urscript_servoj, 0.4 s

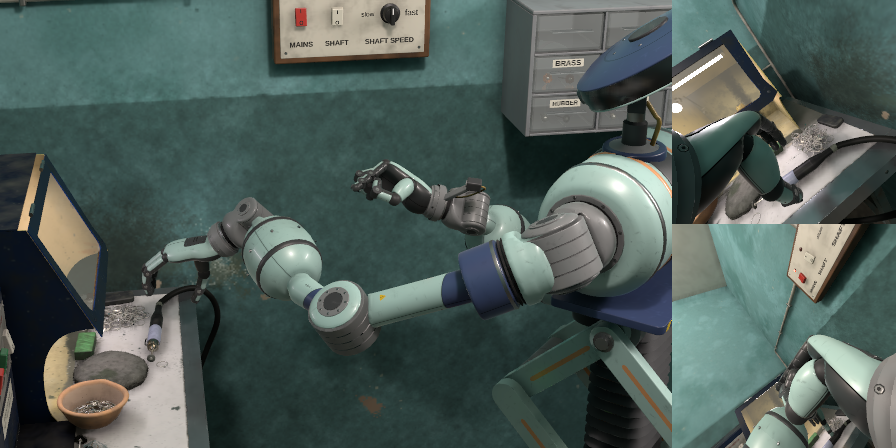R joints 34 4 -54 124 -25 -45 112, 465 160 306, 32 95 2, 84 -30 46, 0, tips 21 44 80, 17 47 124, 6 43 74, -10 40 66. L joints 63 29 -51 70 10 -75 65, 767 317 86, 27 14 -95, -78 -54 -30, 67, tips 15 -6 124, 21 -87 126, 4 -87 126, -12 -88 121. Torso joints 289. Camera -556 1629 1015, 54 -74 -40, -81 -59 -1
servoj([0.5915, 0.0758, -0.9418, 2.1681, -0.4396, -0.7785, 1.9579]) # right
rq_move(255) # right
set_thumb([0.021, 0.044, 0.080]) # right
set_index([0.017, 0.047, 0.124]) # right
set_middle([0.006, 0.043, 0.074]) # right
set_ring([-0.010, 0.040, 0.066]) # right
servoj([1.0909, 0.5022, -0.8838, 1.2250, 0.1740, -1.3172, 1.1353]) # left
rq_move(78) # left
set_thumb([0.015, -0.006, 0.124]) # left
set_index([0.021, -0.087, 0.126]) # left
set_middle([0.004, -0.087, 0.126]) # left
set_ring([-0.012, -0.088, 0.121]) # left
set_torso([0.289])

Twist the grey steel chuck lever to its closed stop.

servoj([0.5916, 0.0751, -0.9420, 2.1676, -0.4398, -0.7794, 1.9577]) # right
set_index([0.017, 0.047, 0.125]) # right
servoj([1.0077, 0.5738, -0.9410, 1.5288, -0.0480, -1.4481, 1.2602]) # left
rq_move(0) # left
set_thumb([0.015, 0.012, 0.122]) # left
set_index([0.021, -0.104, 0.125]) # left
set_middle([0.004, -0.105, 0.125]) # left
set_ring([-0.012, -0.103, 0.121]) # left
